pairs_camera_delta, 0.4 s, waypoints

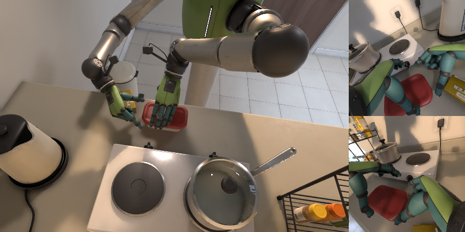R -123 -12 762, 73 35 58, 3 84 -54, 72, tips 15 -12 123, 15 106 124, 6 44 75, -10 40 67, -21 39 60. L -63 -22 745, -30 54 78, 12 -79 60, 96, tips 15 22 117, 21 -116 118, 4 -116 119, -12 -117 116, -28 -114 95. Camera 721, 7 -55 -83

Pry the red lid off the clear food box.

R: position x=+0 y=+0 z=+0 rotation rx=+0.0 ry=+0.0 rz=+0.1 thumb thumb_x=+0 thumb_y=+0 thumb_z=+0 index index_x=+0 index_y=+0 index_z=+0 middle middle_x=+0 middle_y=+0 middle_z=+0 ring ring_x=+0 ring_y=+0 ring_z=+0 little little_x=+0 little_y=+0 little_z=+0 | L: position x=+9 y=+8 z=+35 rotation rx=+0.0 ry=-0.3 rz=-0.4 thumb thumb_x=+0 thumb_y=-1 thumb_z=+1 index index_x=+0 index_y=+4 index_z=+2 middle middle_x=+0 middle_y=+2 middle_z=+1 ring ring_x=+0 ring_y=+2 ring_z=+2 little little_x=+0 little_y=+2 little_z=+2
